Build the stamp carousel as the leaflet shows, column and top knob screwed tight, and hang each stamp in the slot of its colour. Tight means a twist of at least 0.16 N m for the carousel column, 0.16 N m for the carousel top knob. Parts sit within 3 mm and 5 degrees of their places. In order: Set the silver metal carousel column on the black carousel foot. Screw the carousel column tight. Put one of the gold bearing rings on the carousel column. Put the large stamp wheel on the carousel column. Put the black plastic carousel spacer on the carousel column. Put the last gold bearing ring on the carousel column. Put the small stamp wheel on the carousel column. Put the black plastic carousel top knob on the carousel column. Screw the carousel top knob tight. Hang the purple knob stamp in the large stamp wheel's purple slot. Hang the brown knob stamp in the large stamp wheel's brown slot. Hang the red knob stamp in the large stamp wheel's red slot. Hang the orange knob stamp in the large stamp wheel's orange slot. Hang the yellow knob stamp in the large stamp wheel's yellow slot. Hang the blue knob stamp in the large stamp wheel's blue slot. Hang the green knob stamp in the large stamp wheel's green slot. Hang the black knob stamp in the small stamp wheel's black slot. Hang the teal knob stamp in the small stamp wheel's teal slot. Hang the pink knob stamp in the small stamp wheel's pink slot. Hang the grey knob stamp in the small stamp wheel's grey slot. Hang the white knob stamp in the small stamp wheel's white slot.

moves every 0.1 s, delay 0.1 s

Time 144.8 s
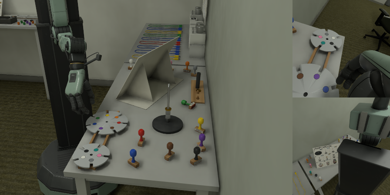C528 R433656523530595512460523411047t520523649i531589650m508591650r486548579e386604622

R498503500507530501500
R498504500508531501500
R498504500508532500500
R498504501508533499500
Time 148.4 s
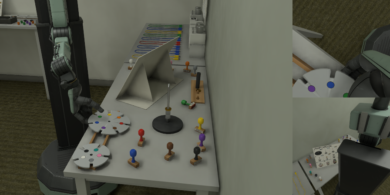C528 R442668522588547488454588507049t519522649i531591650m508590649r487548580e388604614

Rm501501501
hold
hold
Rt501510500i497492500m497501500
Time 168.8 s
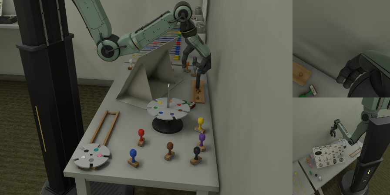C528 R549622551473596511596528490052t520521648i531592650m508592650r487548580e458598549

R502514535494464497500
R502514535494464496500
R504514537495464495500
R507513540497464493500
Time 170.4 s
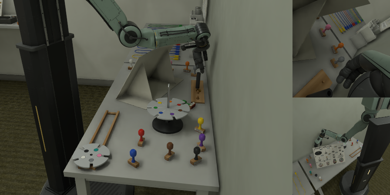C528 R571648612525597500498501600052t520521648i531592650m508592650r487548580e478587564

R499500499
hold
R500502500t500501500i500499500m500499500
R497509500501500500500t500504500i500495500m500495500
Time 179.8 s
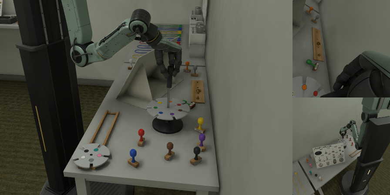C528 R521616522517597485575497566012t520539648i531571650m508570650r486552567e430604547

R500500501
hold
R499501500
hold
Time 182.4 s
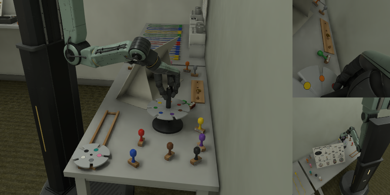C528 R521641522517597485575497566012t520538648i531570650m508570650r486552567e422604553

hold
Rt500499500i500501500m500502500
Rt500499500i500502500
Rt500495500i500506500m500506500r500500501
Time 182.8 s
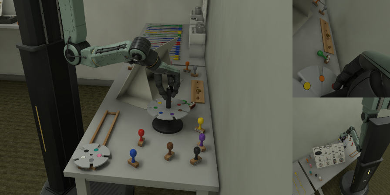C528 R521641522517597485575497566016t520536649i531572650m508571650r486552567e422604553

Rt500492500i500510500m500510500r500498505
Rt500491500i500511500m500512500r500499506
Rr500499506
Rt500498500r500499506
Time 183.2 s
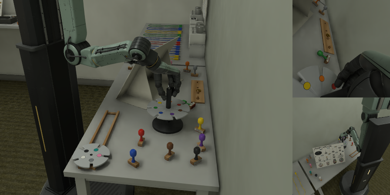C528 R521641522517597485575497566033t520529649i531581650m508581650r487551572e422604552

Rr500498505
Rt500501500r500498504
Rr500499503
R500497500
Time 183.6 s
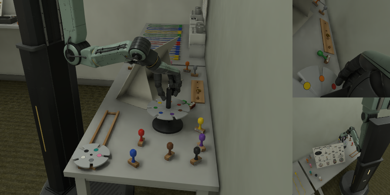C528 R521641522517597485575497566038t519527649i531585650m508585650r487549578e422604552

R500493500
R501487500
R500481500
R503474498501500501500
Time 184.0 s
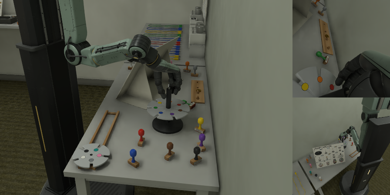C528 R521638522517597485575497566038t520528649i531585650m508585650r487548580e422604552

R509468494503498502500
R516472491506497504500
R521485488508496505500
R518495489507496504500
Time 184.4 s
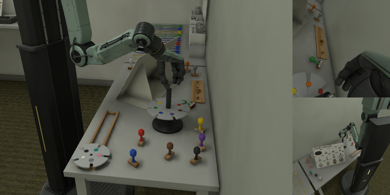C528 R523627521516598488574496568038t520528649i531585650m508585650r487548580e432604546

hold
R501499500
hold
hold
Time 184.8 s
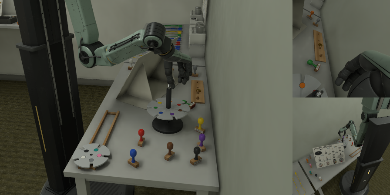C528 R529625518511599496571495570038t520528649i531585650m508585650r487548580e439602540

hold
hold
R501501499
hold
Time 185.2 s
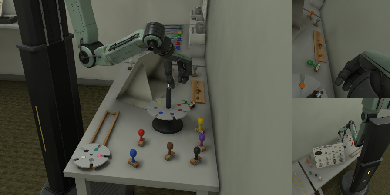C528 R529624518511599496571495570038t520528649i531585650m508585650r487548580e439602540

hold
hold
R500505500e500505500
R500512500e500512500
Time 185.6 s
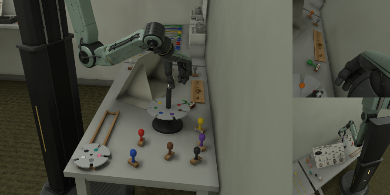C528 R529625518511599496571495570038t520528649i531585650m508585650r487548580e439602540

R500517500e501518499
R500516500e501517499
R500509500e501510500
hold
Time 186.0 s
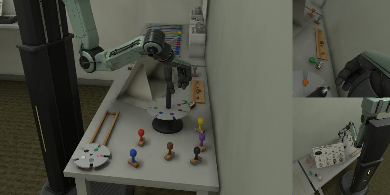C528 R529631518511599496571495570038t520528649i531585650m508585650r487548580e440609540

hold
hold
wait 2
Rt500498501i499503501m500499499
Rt500489502i498513502m499486491
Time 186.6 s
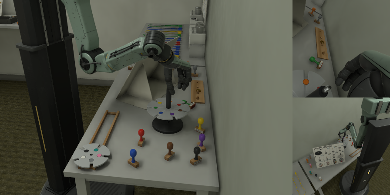C528 R529632518511599496571495570038t520528649i531585650m508585650r487548580e440609540

Rt500475502i495525502m498474473
Rt500470500i491532499m499474456
Rt500471497i491525497m501485456
Ri494515496m501494470
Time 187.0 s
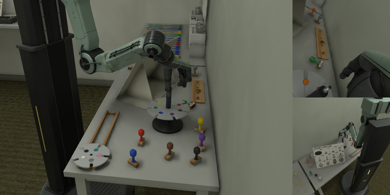C528 R529632518511599496571495570067t519499651i524616651m507556612r487548580e440609540

Rm501497489
Rm501498494
hold
Rm500500497
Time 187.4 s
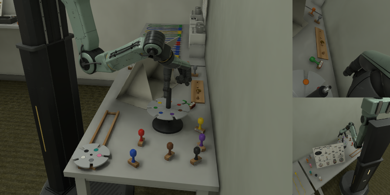C528 R529632518511599496571495570081t519487648i520623649m508552591r487548580e440609540

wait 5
Rt500506501i500497501
Rt500510501i500494501
Rt500512501i500491501
Rt500511500i500490500
Rt500511500i500490500
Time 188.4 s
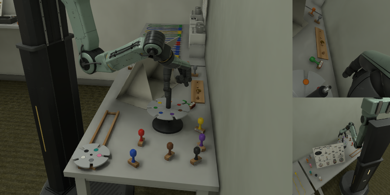C528 R529632518511599496571495570068t520497649i520616650m508552590r487548580e440609540

Rt500510500i500490500
Rt500510496i499490496
Rt501511488i500490490
Rt501510484i501490486
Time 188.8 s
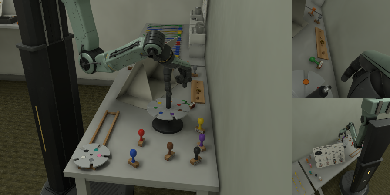C528 R529632518511599496571495570047t520510648i520602650m508552590r487548580e440609540

Rt501506487i502491485
Rt501506491i502491490
Rt501507495i501497495
Rt501505497i501497499
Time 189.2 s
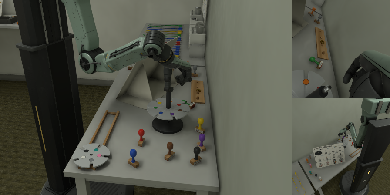C528 R529632518511599496571495570029t521522632i522589632m508552590r487548580e440609540

Rt500502499
Ri500498500
hold
Rt501501500
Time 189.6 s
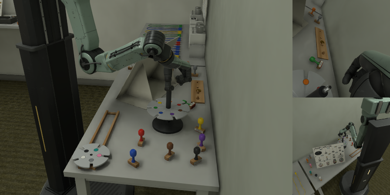C528 R529632518511599496571495570023t522527629i522586631m508552590r487548580e440609540

Rt500501500
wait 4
R502501503501498500500
R508506511501493499500
R516512520502487498500
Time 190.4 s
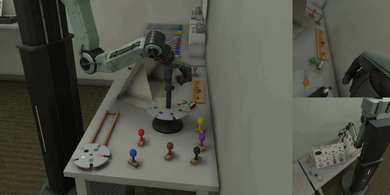C528 R530632519512599497569494572022t522527629i522585631m508552590r487548580e440609540

R525517530503480497500
R530520536504476497500
R532521538505475497500
R531521538505475497500
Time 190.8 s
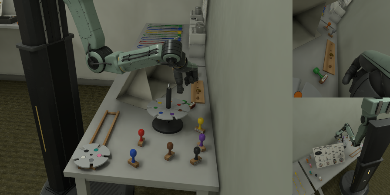C528 R541640533515599506544488589022t522527629i522585631m508552590r487548580e448607538

R529520538504476497500
R527519538504478497500
R525519541502479495500
R523521547500480493500
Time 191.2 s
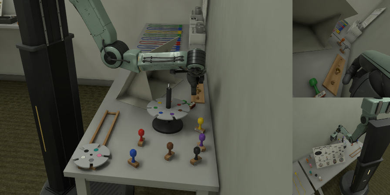C528 R554649551514598517509482598022t522527629i522585631m508552590r487548580e464601537

R520522552498482491500
R516521554496484489500
R513521555495486487500
R512521555496486487500
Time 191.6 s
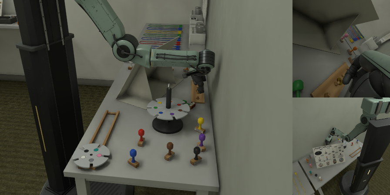C528 R562659574523596517480487597022t522527629i522585631m508552590r487548580e475596544

R512520552497487487500
R511519547498489487500
R509515538499491489500
R506510528499493492500
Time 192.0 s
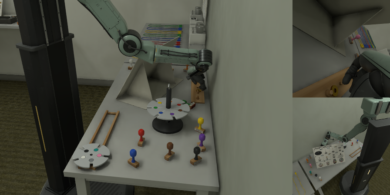C528 R567668596536591519461497592022t522527629i522585631m508552590r487548580e479594554

R503506516500496495500
R501502506
hold
R500500499500500500500
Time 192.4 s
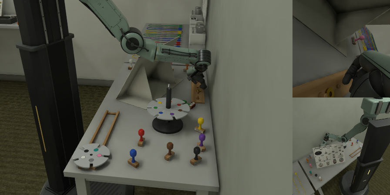C528 R569670602541589520456500590022t522527629i522585631m508552590r487548580e481593557

hold
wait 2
R500499500
hold
R499499501
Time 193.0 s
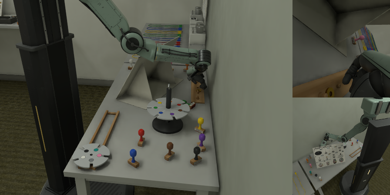C528 R569670602541589520456500590022t522527629i522585631m508552590r487548580e481593557

hold
hold
R500502500
R502509501
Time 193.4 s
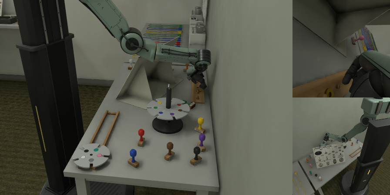C528 R569669602541589520456500590022t522527629i522585631m508552590r487548580e481593557

R504516502
R504517503
R503514503
R502510503
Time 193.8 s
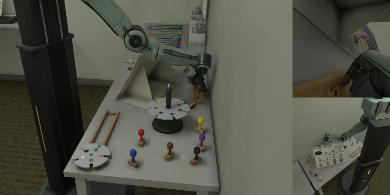C528 R570675603540589520456500590022t522527629i522585631m508552590r487548580e485589558

R502506502
R500503500
hold
hold
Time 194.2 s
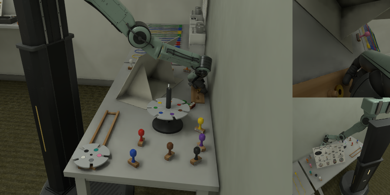C528 R571678604540589520456499590022t522527629i522585630m508552590r487548580e489587559

Rt500501500i500498500
Rt500505500i500495500
hold
Ri500495500
Ri500495501
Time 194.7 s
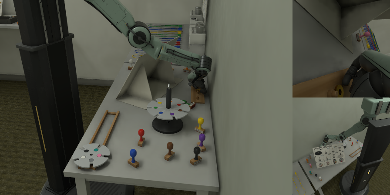C528 R571678604541589520456499590018t522530629i523583630m508552590r487548580e489587559

Rt500501500
Rt500502500i500495500
Rt500503500i500495500
Rt500504500i500495500
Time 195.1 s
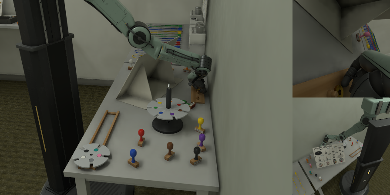C528 R571678604541589520456499590012t522533629i523577631m508552590r487548580e489587559

Rt500499500i500495500
Rt500500499i500499499
R500502500t501502498i501498498m500500498r500500498
Rt501504499i500499499m500499496r500500496
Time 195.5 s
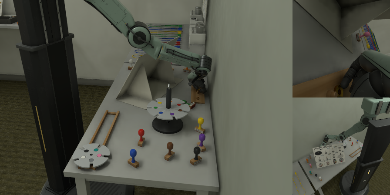C528 R571678604541589520456499590009t522534629i524574631m508552590r487548580e489587559

R500498500i500497500
R500495500m500500496r500500496
R500493501500499500500t500503499m500500496r500500497
R499491501m500500496r500500497
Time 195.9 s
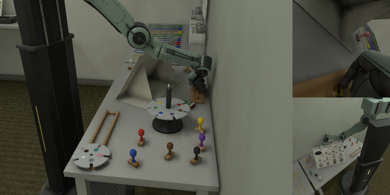C528 R571677604540589520456500590008t522536629i524574631m508551585r487549576e488587559

R499490500t500502499m500501497r500501497
R500488499r500501498
R500483500m500501500r500501500
R500481500
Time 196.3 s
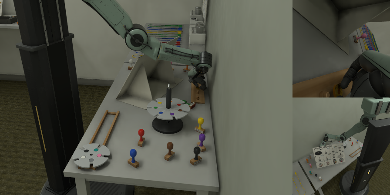C528 R571673604540589520456500590008t522536629i524574631m508553581r487549572e485589558

R500487499
hold
hold
hold
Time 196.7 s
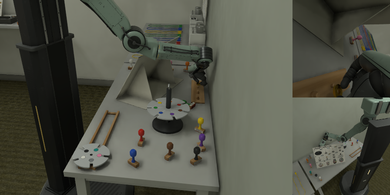C528 R571667604540589520456500590008t522536629i524574631m508553581r487550573e483591558

R499491497501502501500
R496481491502505503500
R490474479506509508500
R486470468510514512500
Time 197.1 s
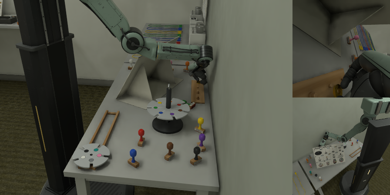C528 R570663602539590520459497591008t522536629i524574631m508553581r487550573e481593557

R483466459513518514500t500502499i501496498
R480464454516520514500t500503499m500500499r500500499
R478465452517520513500m500500498r500501498
R477466452517520511500i501495498m500501497r500501497
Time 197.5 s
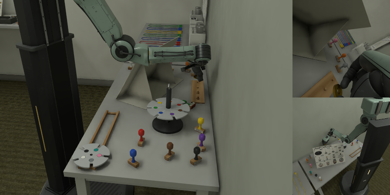C528 R562648586528592529486474596008t522536629i524574631m508553581r487550572e470599548

R477468452512518506500t501504498m500501497r500501497
R476472450506516503500m500501497
R474476449498514500500t500504498r500501498
R474479450490512497500
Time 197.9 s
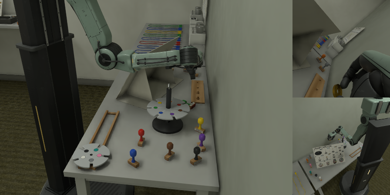C528 R552634564528588537515458589009t523536629i524574631m508554577r486551569e456605541

R474481450485510496500
R474482449483509496500
R474484449482509497500
R474485451482509497500
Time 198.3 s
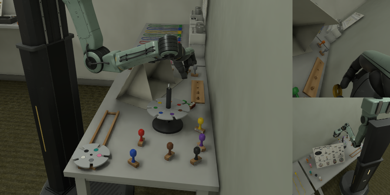C528 R542625541539591515528473592009t522536629i524574631m508554576r486552568e444608540

R478489457484508497500
R483496466487506498500
R490505479491504500500
R495512490
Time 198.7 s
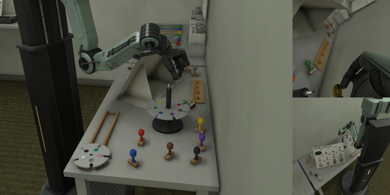C528 R532621521544589489538493592009t522536629i524574631m508554576r486552568e438610541

R499509496498501500500t500503499
Rt500502499i500497498m500499501r500499501
R500500500m500499503r500499503
Rm500499504r500498504
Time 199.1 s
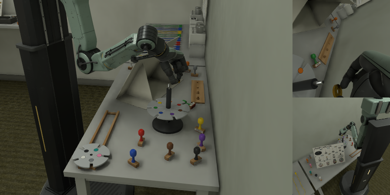C528 R531624518544589485540496592009t522536629i524573631m508554577r486552568e436610542

R499500500
R493501503500499501500
R486502506501499501500
R483503507502499501500m500500502r500500501
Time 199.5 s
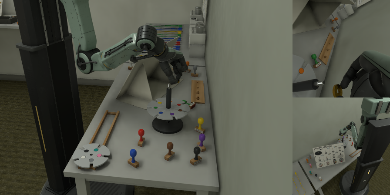C528 R530624519543589485539497592008t522536629i524574630m508553580r487550572e435610542

R484504506
R491505503
R498506501500500501500
R500505500
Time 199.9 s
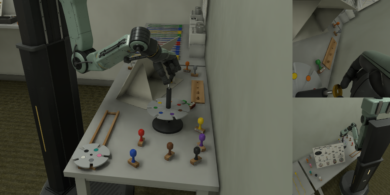C528 R524626521543589487538495592008t522536629i524574630m508553582r487550573e431611546

R500504500
R500503500
R500503500
R500504500
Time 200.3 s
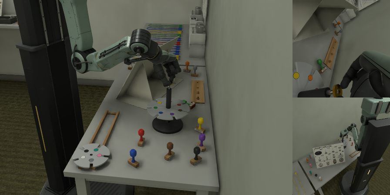C528 R524628521542590487538496592008t522536629i524574630m508553582r487550573e430611546

R500504500
R500503500
hold
hold
